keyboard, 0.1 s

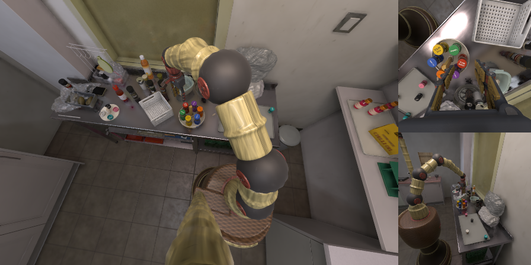R -119 709 521, 1 100 0, -72 1 69, 55. Base. Camera 927, 0 93 36, 100 0 0

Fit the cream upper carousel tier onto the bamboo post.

> a13 f2 s3 q6
